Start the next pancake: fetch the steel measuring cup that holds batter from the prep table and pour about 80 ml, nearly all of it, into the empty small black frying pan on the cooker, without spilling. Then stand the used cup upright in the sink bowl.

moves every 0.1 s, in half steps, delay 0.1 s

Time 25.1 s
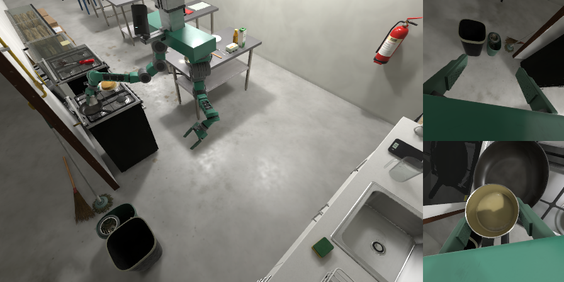C552 R237788577458588477520533592080e355751618 L454780460430563466452494588104e471761570

R489508487467508478500
R496502494469510480500
R498500496471508482500
R498498498471508484500
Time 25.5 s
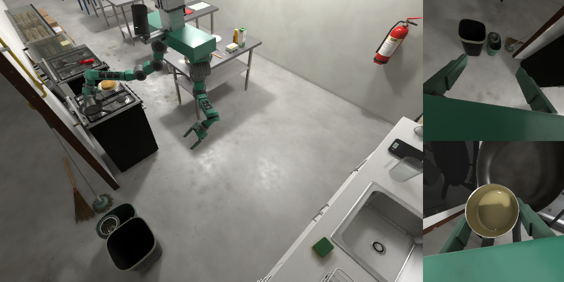C552 R235790574470586459532550580080e346745620 L454780460430563466452494588104e471761570

R498496500473506484500
R498494500473506484500
R496492500473504484500
R496494500473504484500
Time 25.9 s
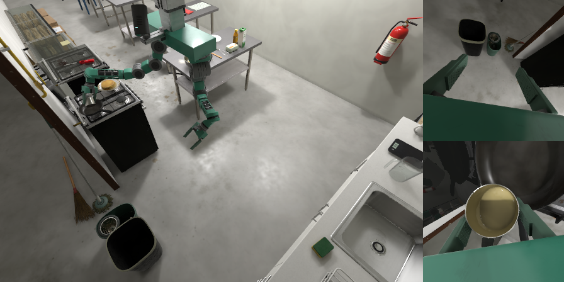C552 R234789574477579444541560568080e343743623 L454780460430563466452494588104e471761570

R496492502475504487500
R498490502475504487500
R498490504473504486500
R496488504473504486500
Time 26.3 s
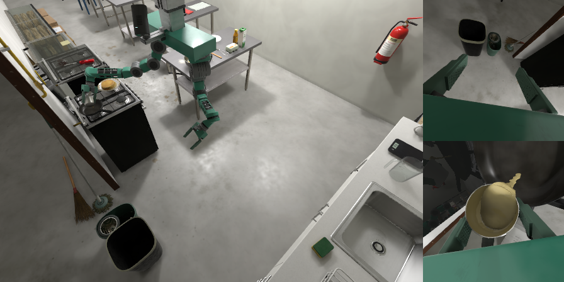C552 R234788574482570431549567555080e339741626 L454780460430563466452494588104e471761570

R496488504473502486500
R496486504473502486500
R496486506473502486500
R498490506477502489500
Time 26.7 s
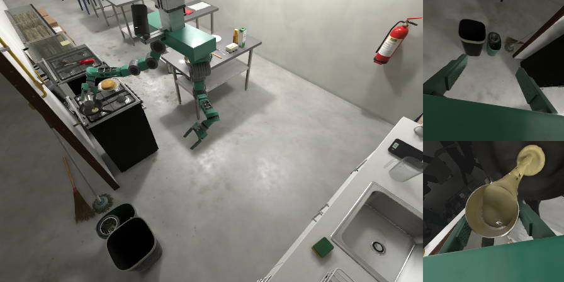C552 R233786575486559421556571543080e336739628 L454780460430563466452494588104e471761570

R498492504480500491500
R500496502490500493500
hold
hold
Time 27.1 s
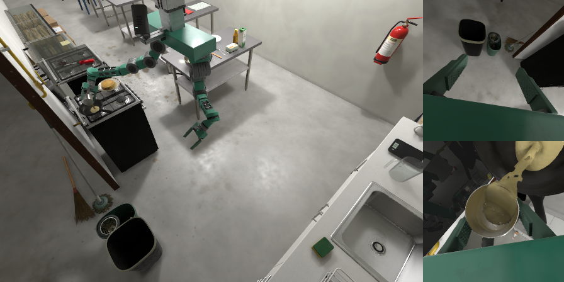C552 R233784575489551415560572536080e333736630 L454780460430563466452494588104e471761570

R500500500
hold
hold
hold
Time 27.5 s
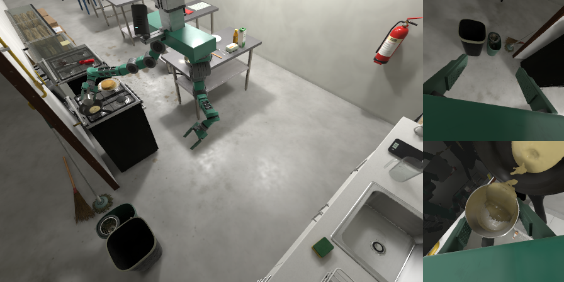C552 R233784575489551415560572536080e333736630 L454780460430563466452494588104e471761570

hold
hold
hold
hold
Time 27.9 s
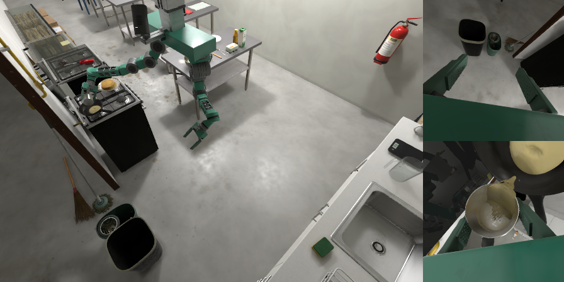C552 R233784575489552415560572536080e333736630 L454780460430563466452494588104e471761570

hold
R500498500498500500500
R500496502492500498500
R498494504486502495500
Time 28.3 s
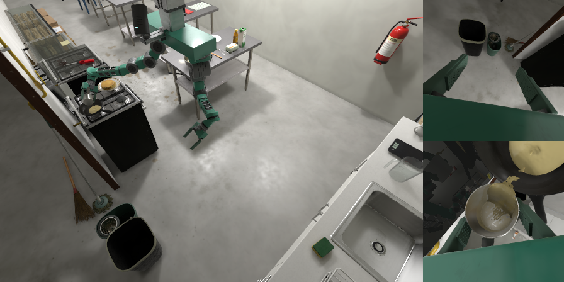C552 R233784575489550414560572534079e333736630 L454780460430563466452494588104e471761570

R498490506482502491500
R496488508480500491500
R496488508482500491500
R496490506484500493500
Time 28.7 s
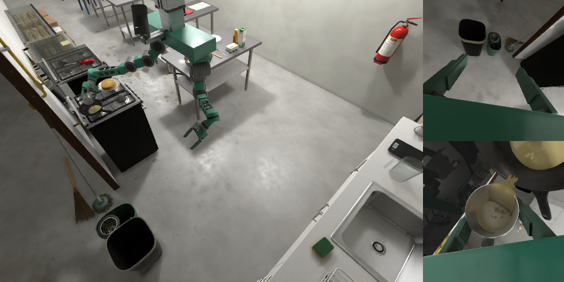C552 R232782577492540409565572525079e329732632 L454780460430563466452494588104e471761570

R498492504486500493500
R500494502488500495500
R500492502492502496500
R500496502
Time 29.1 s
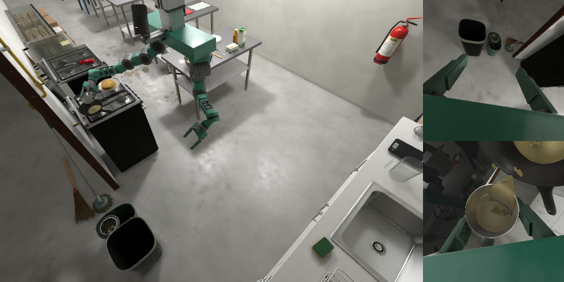C552 R232781577492533406567571519079e326729634 L454780461430563466452494588104e471761570

R502504498504500502500
R500506496514498507500
R502512492523498511500
R505516490531498516500
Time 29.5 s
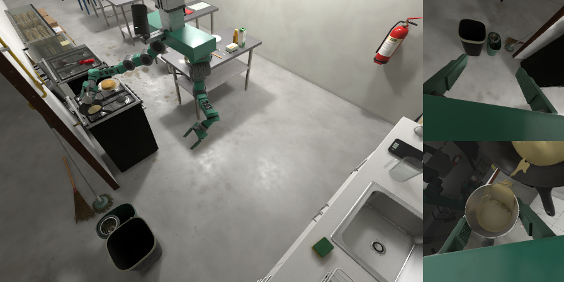C552 R232782577492540409565572525079e329732632 L454780460430563466452494588104e471761570

R507520490533498518500
R504518492535498518500
R504516492535498518500
R504514492537498518500
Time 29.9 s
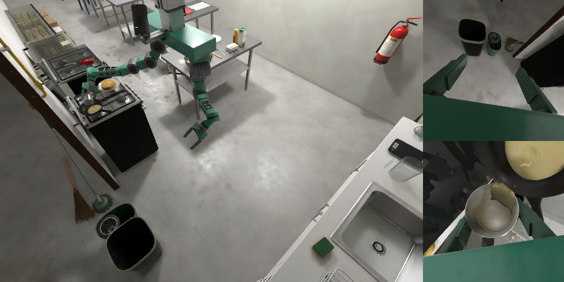C552 R233786575487559420556571543079e336738629 L454780461430563466452494588104e471761570

R504516494537498518500
R504514496535496518500
R502512496535496520500
R502510498535494520500
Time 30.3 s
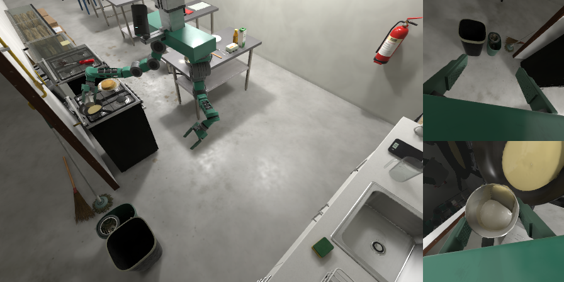C552 R234788574481573434547566559079e340741626 L454780460430563466452494588104e471761570

R504508498535494520500
R504504500535494520500
R502502502535494520500
R502500502533492520500
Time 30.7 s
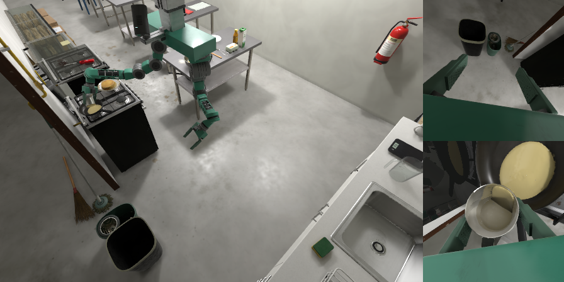C552 R235790574472583452536555575079e344744622 L454780460430563466452494588104e471761570

R502496504533490522500
R502498504533490522500
R502498506531490520500
R500498506529492520500
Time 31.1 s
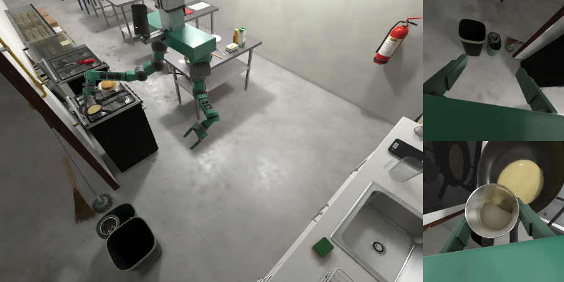C552 R235790575461588471522539589079e350748618 L454780460430563466452494588104e471761570

R498496506527492520500
R500500506525494519500
R500500506525494519500
R504498506525492519500
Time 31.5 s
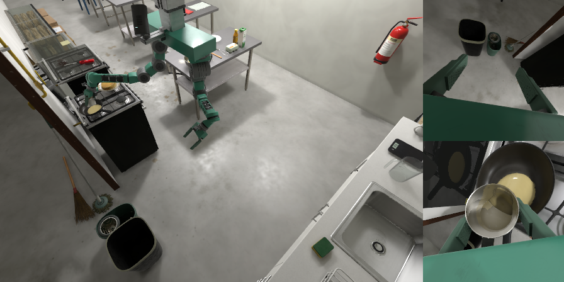C552 R235789576451586485514525596079e354751616 L454780460430563466452494588104e471761570

R526488501521490517500
R552478497517488515500
R583468491511484511500
R601464488510482509500
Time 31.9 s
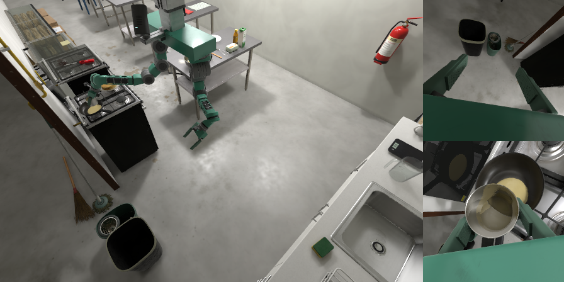C552 R244785576443581491503514599079e365756618 L454780460430563466452494588104e471761570

R607458486508482508500
R609458486508482506500
R609458486506482506500
R609458484506482506500
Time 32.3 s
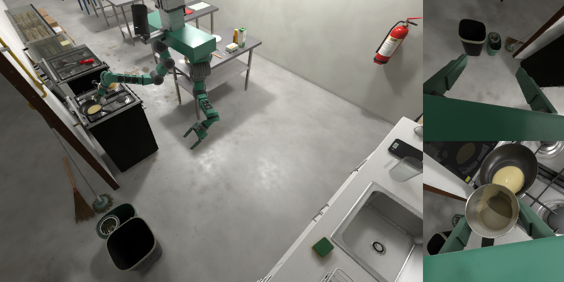C552 R265777573439579488491508599079e382760623 L454780460430563466452494588104e471761570

R609458484506482506500
R607458484508484506500
R599462485506484506500
R585468487506486506500
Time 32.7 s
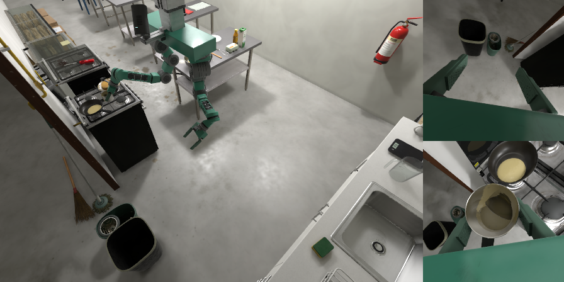C552 R286769570437576484479503598079e395761630 L454780460430563466452494588104e471761570

R565476490504490504500
R542484492502494502500
R520492497500496500500
hold
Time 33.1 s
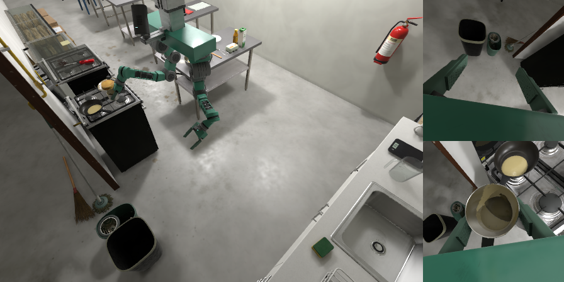C552 R295765569436575482474501597079e401761634 L454780460430563466452494588104e471761570

hold
R500500498
hold
hold
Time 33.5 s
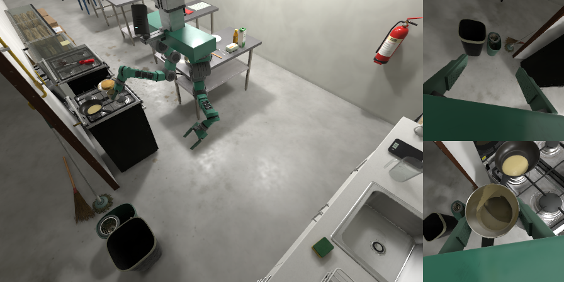C552 R295765569436575482474501597079e401761634 L454780460430563466452494588104e471761570

hold
hold
hold
hold
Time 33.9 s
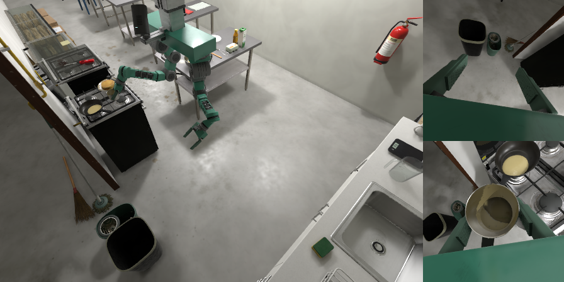C552 R295765569436575482474501597079e401761634 L454780460430563466452494588104e471761570

hold
R488504501498504498500
R474512503494508496500
R452520503488514491500
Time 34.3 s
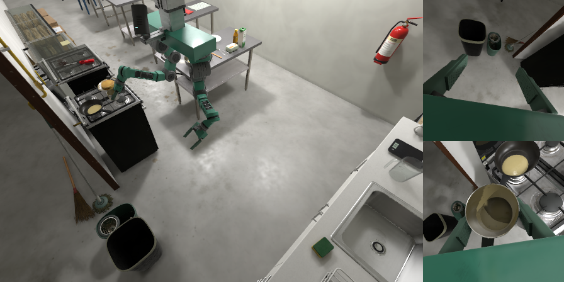C552 R293766569437575482476503597079e399761633 L454780460430563466452494588104e471761570

R436524504485520487500
R421530508481526485500
R411534507479530483500
R409538507479530483500
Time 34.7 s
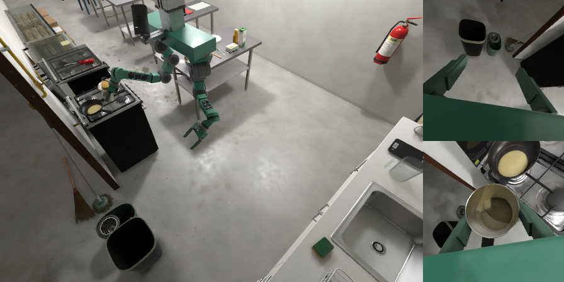C552 R279772570442580483493516598079e389760626 L454780460430563466452494588104e471761570

R409538507479530483500
R407538507477530483500
R407536507477530483500
R407536507477530483500
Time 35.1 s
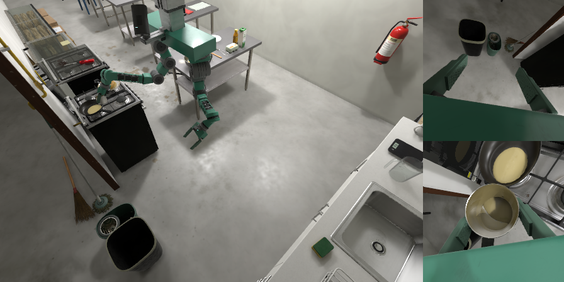C552 R261780572449584482515530594079e375757621 L454780460430563466452494588104e471761570

R408536505477530483500
R408538505477530483500
R410536505477530483500
R418532505477530485500
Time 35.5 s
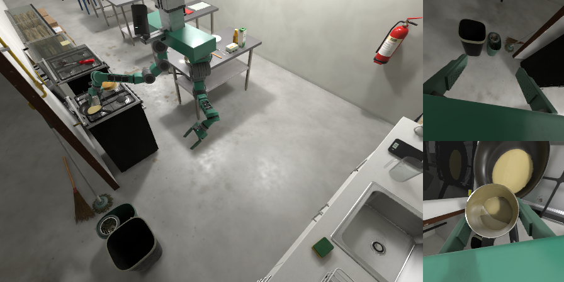C552 R243787573455587478538540583079e359751617 L454780460430563466452494588104e471761570

R432526502475528485500
R456516500471522488500
R478506499464518490500
R492500498462516492500
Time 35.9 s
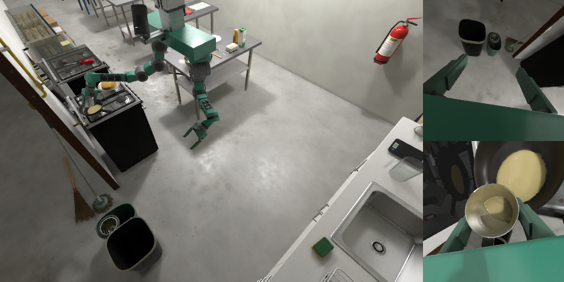C552 R233791573459585468554551567079e350747618 L454780460430563466452494588104e471761570

R496496500462516492500
R494492500462514492500
R494490502460512492500
R494488504458510494500
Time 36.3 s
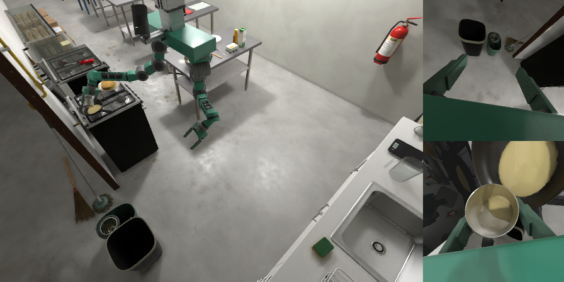C552 R232789573459577451563562546079e350748622 L454780460430563466452494588104e471761570

R496488504458508496500
R498486506460508496500
R498486506460508496500
R496482508458506496500
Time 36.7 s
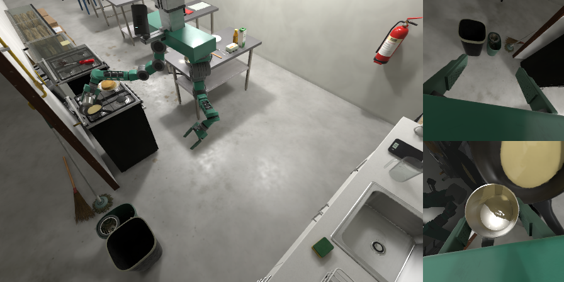C552 R231787574458563434567570524079e352750626 L454780460430563466452494588104e471761570

R495482510458504496500
R497480510458504498500
R497478510458504498500
R499476512458502498500
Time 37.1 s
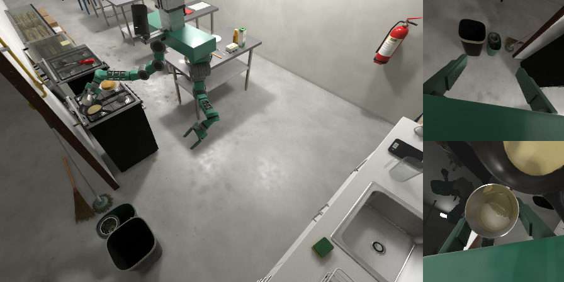C552 R231783576457543420570572501079e352752629 L454780460430563466452494588104e471761570

R497472512460502498500
R497472512464502498500
R499478510468502498500
R499484510476500499500
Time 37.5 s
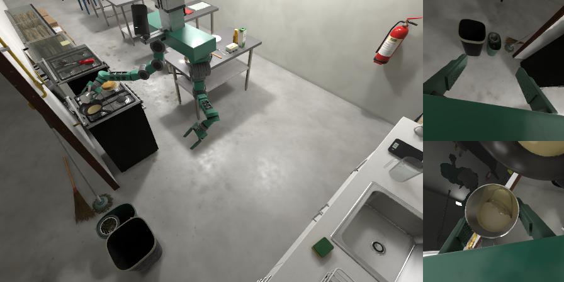C552 R230779578457525413571569484079e352752631 L454780460430563466452494588104e471761570

R500488508482500499500
R498488504486500501500
R500494504488500499500
R502496504490500499500
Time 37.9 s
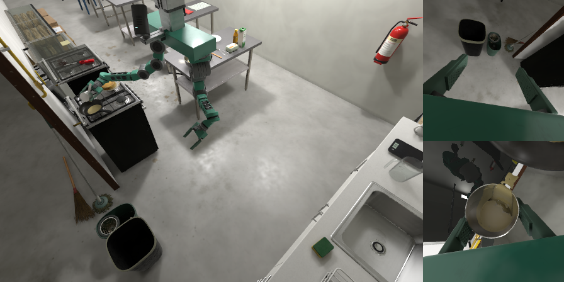C552 R230776579457513411571566475079e351753633 L454780460430563466452494588104e471761570

R500494504490500499500
R500494502492500500500
R500494502492500500500
R500496502494500500500
